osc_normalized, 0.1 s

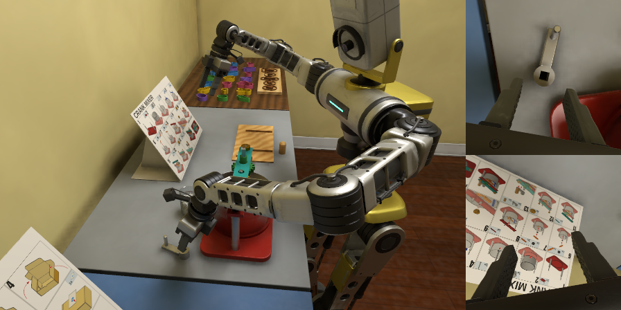R 409 -390 302, 38 1 -93, -33 94 -12, 64. L 545 114 72, 28 -23 -93, -64 -77 0, 48. Base. Camera 567 745 705, -19 -84 -52, -98 22 0

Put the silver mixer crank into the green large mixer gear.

[0.000, 0.000, 0.000, 0.000, 0.000, 0.000, -0.16, 0.024, -0.021, -0.078, 0.000, 0.000, 0.000, 0.13, 0.000, 0.000, 0.000]
